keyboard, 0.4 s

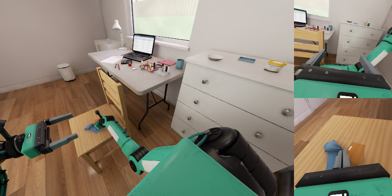R -444 705 529, -76 58 28, 35 0 94, 2. L -299 326 239, 79 8 61, 61 2 -79, 110. Camera 1178, 0 62 79, 100 0 0

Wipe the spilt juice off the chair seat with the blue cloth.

R> d4 f1 w1 e1 x2
